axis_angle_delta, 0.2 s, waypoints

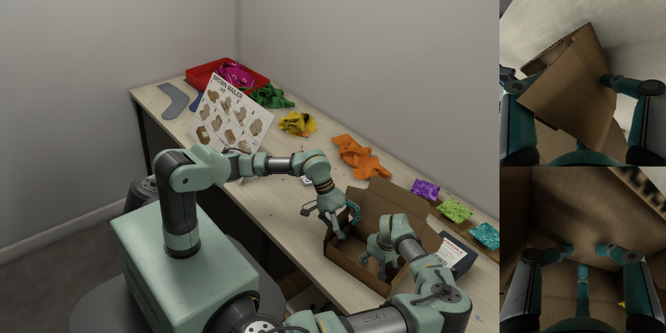R 630 -92 21, 27 21 -94, -19 97 16, 37, tips 0 -24 145, 22 18 146, -23 13 146. L 587 16 83, 17 -54 -83, -13 82 -56, 60, tips 0 37 141, 33 -19 140, -33 -19 140. Base. Camera -149 -433 984, 48 61 -63, 80 -60 3

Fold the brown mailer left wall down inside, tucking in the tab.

right position: -0.2 0.2 -0.9; rotation: 0.73 0.66 0.19 0.9; gripper: 5.0; thumb: 0.0 -0.7 0.3; index: 0.8 1.0 0.2; middle: 0.0 0.0 0.0
left position: -0.5 3.0 2.4; rotation: 0.90 -0.45 -0.01 0.5; gripper: 5.8; thumb: 0.0 -0.2 0.0; index: 0.0 0.0 0.0; middle: -0.1 0.0 0.0
base: 0.0 0.0 0.0
